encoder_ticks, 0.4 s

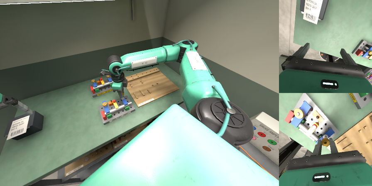R joints 91 52 -93 120 -91 88 -156, 491 -215 988, 0 0 -100, 70 -71 0, 27. L joints 98 48 -87 105 -82 98 -123, 566 238 1093, 0 0 -100, 0 -100 0, 110. Torso joints 651. Base. Head -40 48. Camera 116 -50 1440, 51 -43 -75, -64 -77 0
3085,2637,985,3418,1014,3044,275,27,3163,2599,1063,3244,1110,3159,653,110,651,0,0,2048,1595,2597

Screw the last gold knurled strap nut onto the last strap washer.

3072,2638,979,3415,1000,3035,266,0,3163,2599,1063,3244,1110,3159,653,110,651,0,0,2048,1595,2597
